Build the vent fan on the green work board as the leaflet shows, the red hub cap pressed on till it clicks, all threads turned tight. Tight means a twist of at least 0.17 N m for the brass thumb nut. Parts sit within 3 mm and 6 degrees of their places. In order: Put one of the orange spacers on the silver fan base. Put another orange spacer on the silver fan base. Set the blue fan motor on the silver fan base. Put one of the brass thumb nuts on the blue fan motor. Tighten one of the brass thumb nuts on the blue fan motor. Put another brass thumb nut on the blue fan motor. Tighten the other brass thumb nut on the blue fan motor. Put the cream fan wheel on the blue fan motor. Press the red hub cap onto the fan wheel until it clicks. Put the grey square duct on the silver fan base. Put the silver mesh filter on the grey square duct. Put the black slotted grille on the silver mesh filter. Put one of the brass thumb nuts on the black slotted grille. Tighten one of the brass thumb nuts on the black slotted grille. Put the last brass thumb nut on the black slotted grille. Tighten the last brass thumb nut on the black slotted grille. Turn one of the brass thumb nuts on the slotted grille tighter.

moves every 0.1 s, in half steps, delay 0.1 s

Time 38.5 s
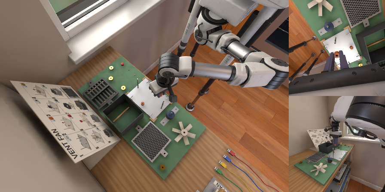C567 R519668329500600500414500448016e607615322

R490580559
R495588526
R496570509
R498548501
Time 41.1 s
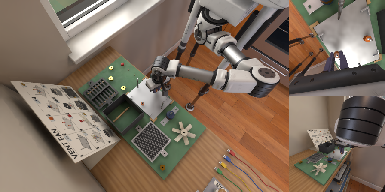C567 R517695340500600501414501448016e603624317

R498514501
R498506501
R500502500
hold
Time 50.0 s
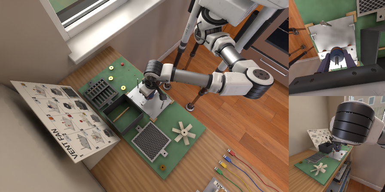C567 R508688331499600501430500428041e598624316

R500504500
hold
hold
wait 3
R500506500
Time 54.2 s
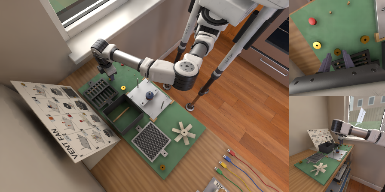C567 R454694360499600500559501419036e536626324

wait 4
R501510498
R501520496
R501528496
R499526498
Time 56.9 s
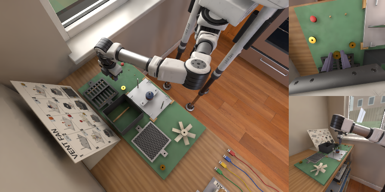C567 R464685351500600499587500452024e551618320

R582498432500400500500e593500477
R582496430499400498500e592504481
R580494433499400498500e592504486
R580496431499400498500e591496492
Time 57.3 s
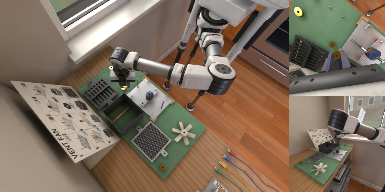C567 R480683337500600500598500519024e570620315

R580496433500402500500
R576498438500406500500
R557508452500428500500
R535518471499454498500
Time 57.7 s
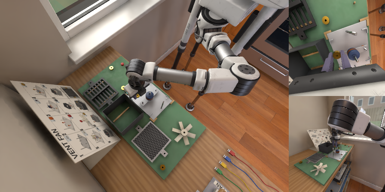C567 R496683324500600499565501576024e586616317

R517524487499480498500
R507522494
hold
hold
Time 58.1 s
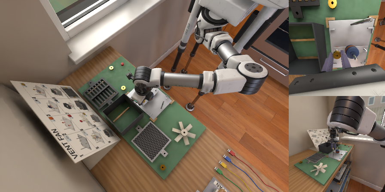C567 R499687322501600499554500584024e588617316

R498500501
hold
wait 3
R502504499
R504508499
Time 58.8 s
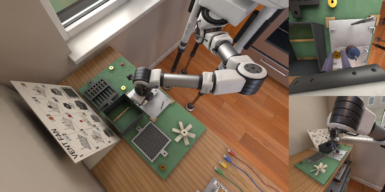C567 R499688322501600499555500584024e588617316

R502510499
R500510500
R500512500
R502514499
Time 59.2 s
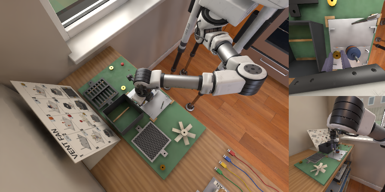C567 R499689322501600499555500584024e588618316

R501514502
R500512500
R500508500
hold
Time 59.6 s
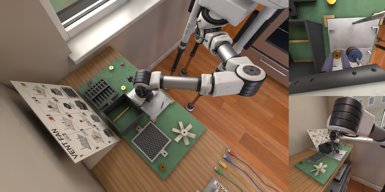C567 R499692322501600500555500584024e588619316

hold
R500502500500546500500
R500502500500594500500
R500502500500620500500
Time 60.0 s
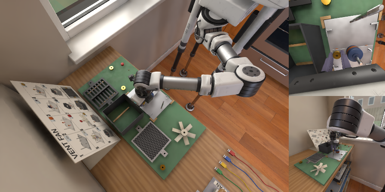C567 R499692322500600499577500564024e588621315

R500502500500622500500e505536490
R500502500502624499500
R500502500502624499500
R500502500500624500500
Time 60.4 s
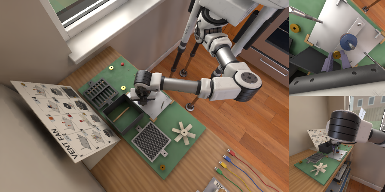C567 R499692322500600500599500485024e589627313

R500502500500622500500
R500502500500622500500
R500500500499624498500
R500500500499624498500
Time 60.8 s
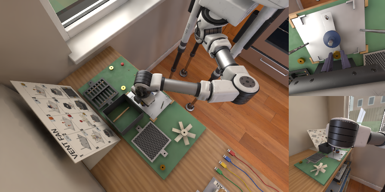C567 R499692322500600500554500416024e589631312

R500500500499624498500
R500500500502622499500e499526496
R500500500502622499500
R500500500500622500500
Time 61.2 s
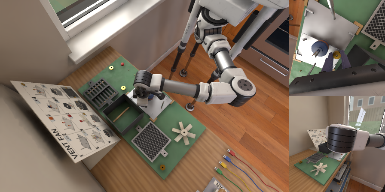C567 R499692322500600500473500404024e588636312

R501500502500624500500
R502500501499624498500
R502500499499622498500
R502500499501622498500
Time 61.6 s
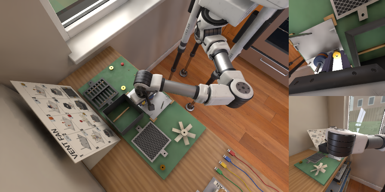C567 R499692322500600499410500457024e588638311

R502500499501622498500
R502500499501624498500
R502500499499624498500
R502500499499622498500
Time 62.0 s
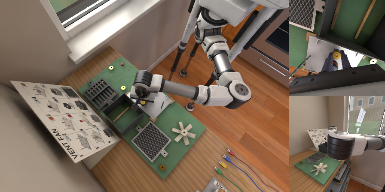C567 R499692322500600500408500540024e588641311

R502500499499622498500
R502500499499622498500e498516499
R502500499499616498500
R502500499499576498500
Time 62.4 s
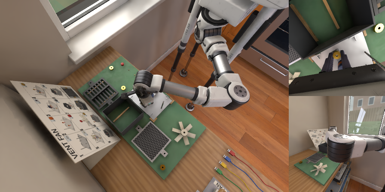C567 R499692322500600500468500595024e588644311

R502500499499532498500
hold
hold
R502500499499500498510
R502500499500500500508
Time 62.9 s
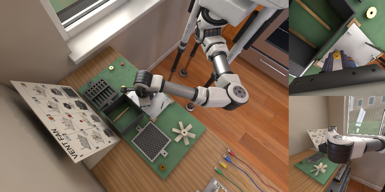C567 R499692322500600500482500598024e588644311

hold
hold
R500500500499490498500
R500500500499452498500
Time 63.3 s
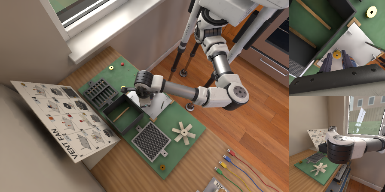C567 R499692322500600500480501598032e588644311

R500500500500410500500
R500500500500384500500
R500500500498378501500
R500500500498378501500e498492501
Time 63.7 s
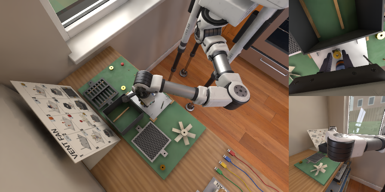C567 R499692322501600499421501562032e588641311

R501500502501378502500
R500500500501378502500
R500500500500378500500
R500500500500378500500
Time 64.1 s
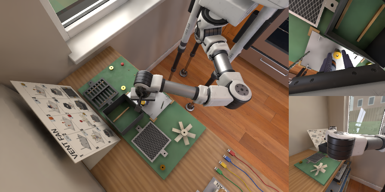C567 R500692322501600500402501482032e588640311

R500498500500378500500
R500498500498378501500
R500500500498378501500e501488502
R500500500501378502500
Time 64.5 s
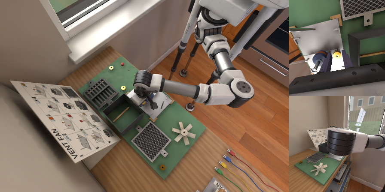C567 R499692322501600499448500414032e588636312

R500500500501378502500
R500498500500378500500
R498500501498378501500
R500500500500378500500
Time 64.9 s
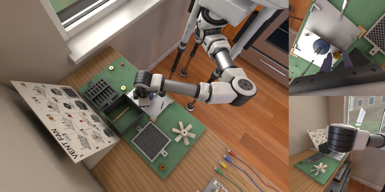C567 R499692322500600500530500405032e589633312

R500500500500378500500e499484502
R500500500500378500500
R500500500498378501500
R500500500498378501500
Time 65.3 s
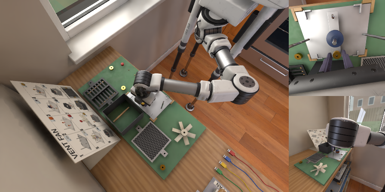C567 R499692322501600500591499459032e588629313

R500498500498378501500
R500500500501378502500
R500500500501378502500
R500500500500378500500e498476507
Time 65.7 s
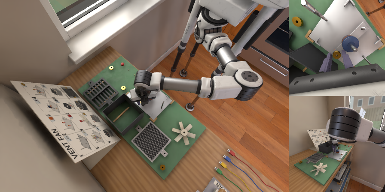C567 R500692322500600500591500541032e589623314

R500498500500386500468
R500500500500424500500
R500500500500468500500
hold
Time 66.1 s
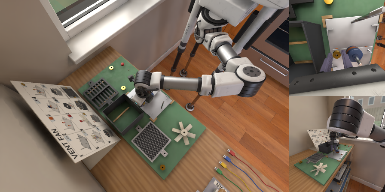C567 R499692322500600500556500583024e588619316

R500500500500500500500
hold
R500500500500508500500
R500500500500548500500
R500500500500592500500
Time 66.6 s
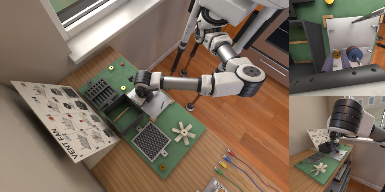C567 R499692322500600499565500576024e588620315

R500500500500618500500
R501500502500624500500
R501500502499624498500e502534491
R501500502499624498500
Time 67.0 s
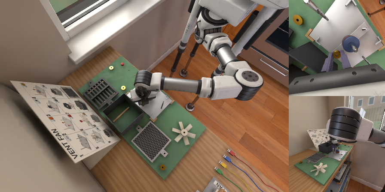C567 R499692322500600499600500502024e589626314

R501500502501624498500
R502500501501624498500
R502500501501624498500
R502500501502626499500
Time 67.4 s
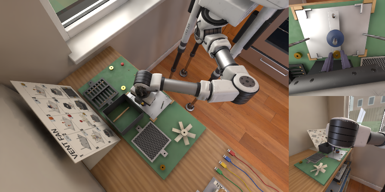C567 R499692322500600500559500419024e589631313

R502500501502626499500
R502500501499624498500
R502500501499624498500
R502500499501624498500
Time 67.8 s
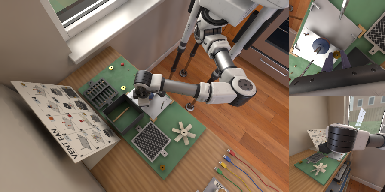C567 R499692322500600500487500401024e589635312

R502500499501624498500
R502500499499624498500
R502500499500624500500
R502500499501624498500
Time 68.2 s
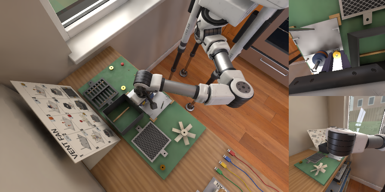C567 R499692322500600500417500445023e588638311

R502500499501624498500
R502500499499624498500
R502500499500624500500e499522498
R502500499499624498500
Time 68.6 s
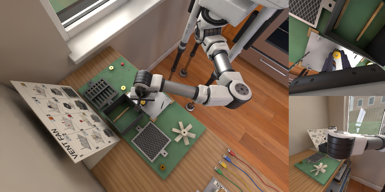C567 R499692322500600500404500527023e588641311

R502500499499624498500
R502500499499624498500
R502500499499624498500
R502500499499618498510
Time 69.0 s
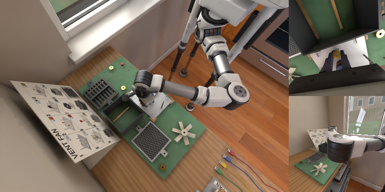C567 R499692322500600499457501590023e588644311

R502500499499578498508
hold
hold
R500500500500500500500
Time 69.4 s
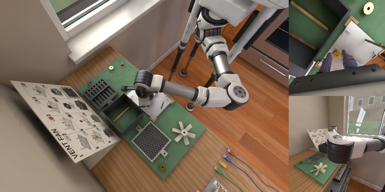C567 R500692322500600499490501600033e588644311

hold
hold
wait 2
R500500500500454500500
R500500500500406500500
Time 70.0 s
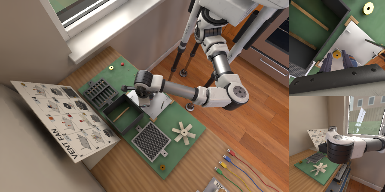C567 R500692322500600499489501599031e588644311

R500500500501380502500e498498501
R498500501501378502500
R498500501501378502500
R500500500500378500500
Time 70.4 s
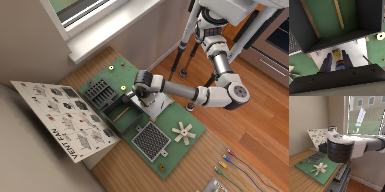C567 R499692322500600500420500560031e588643311

R500500500500378500500
R500500500501378502500
R500500500501378502500
R500500500501378502500
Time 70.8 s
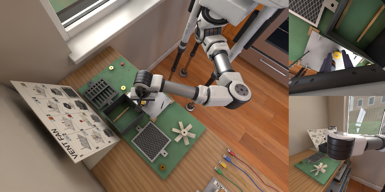C567 R499692322500600500402500481031e589640311

R500500500500376500500
R500500500500378500500
R498500501501378502500e501490502
R499500498501378502500
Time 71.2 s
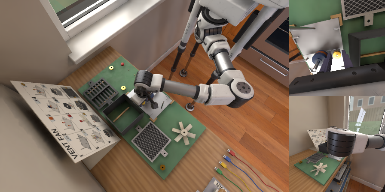C567 R499692322500600499449499414031e589637312

R500500500501378502500
R500498500500378500500
R499500502500378500500
R500500500500378500500e499484502
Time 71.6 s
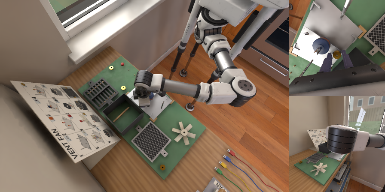C567 R499692322500600499531499405031e589633312

R500500500499378502500
R500500500499378502500
R500500500500378500500
R500500500500378500500
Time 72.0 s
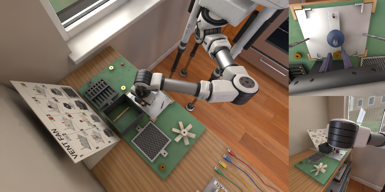C567 R499692322500600498592500460031e588629313

R499500498500378500500e499478504
R500500500501378502500
R498500501501378502500
R500500500500386500469
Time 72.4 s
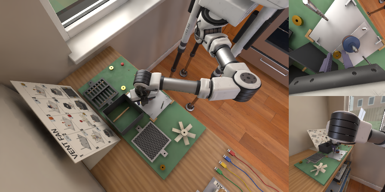C567 R499692322500600499591500543031e588624314

R498500501500424500500
hold
R500500500
R500500500500500500500
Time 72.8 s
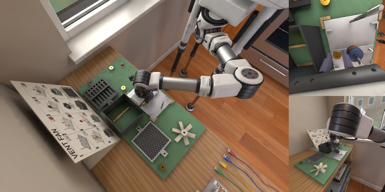C567 R499692322501600499564500577024e587621315

hold
R500500500500508500500e503508497
R500500500500548500500e505518494
R500500500500590500500
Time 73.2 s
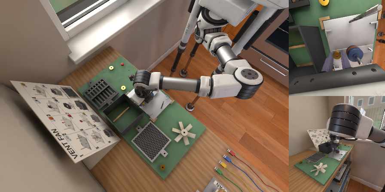C567 R499692322501600499572500569023e588623314

R499500498500616500500
R499500498500622500500
R499500498500622500500
R498500499500622500500
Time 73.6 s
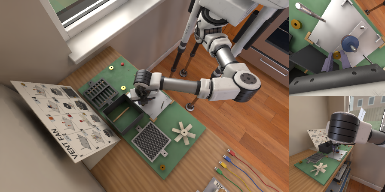C567 R499692322500600499600500495023e588628313

R498500499499622498500
R498500499498622501500
R498500499500622500500
R498500499500622500500e501526496
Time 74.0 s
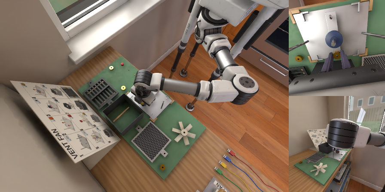C567 R499692322500600499562499422023e589632312

R496500499500622500500
R496500499500622500500
R498500501500622500500
R498500501500624500500
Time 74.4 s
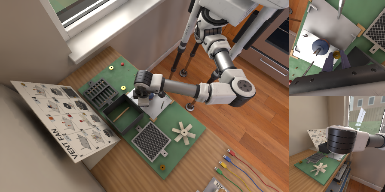C567 R499692322500600499483499401023e589636312

R498500501500624500500
R498500501500622500500
R498500501499622498500
R498500501499622498500
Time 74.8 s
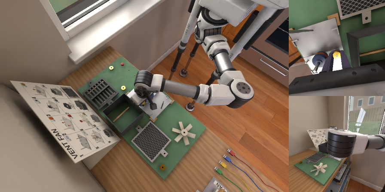C567 R499693322499600499415499448022e589639311

R498500501499622498500e495522497
R498500501501622498500
R498500501501622498500
R498500501499622498500
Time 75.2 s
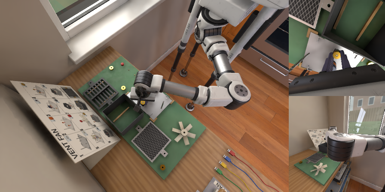C567 R499693322500600500404500529022e588642311

R498500501500622500500
R498500501499624498500
R498500501499624498500
R498500501500616500510
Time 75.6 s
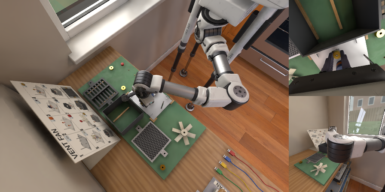C567 R499693322501600500459500591022e588644311

R498500501500576500509
hold
hold
hold
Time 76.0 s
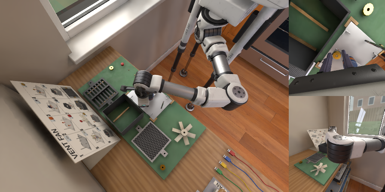C567 R499693322501600500491500600031e587644311

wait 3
R500500500500454500500
R500500500500406500500
R500500500500380500500e500494500
R500500500498378501500
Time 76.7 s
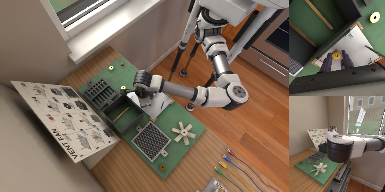C567 R499693322501600500452501588031e587643311

R500500500498378501500
R500502500501378502500
R502500499501378502500
R502500499500378500500
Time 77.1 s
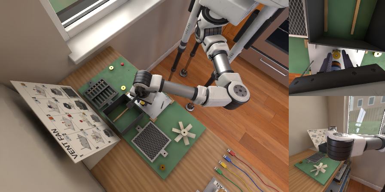C567 R499693322500600500403500523031e588641311

R500498500500378500500
R498500501501378502500
R500500500501378502500e501494502
R502500499500378500500
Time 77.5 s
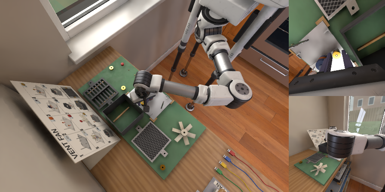C567 R499693322500600500418500442031e588638311

R500500500500378500500
R500498500498378501500
R500500500498378501500
R502500499501378502500
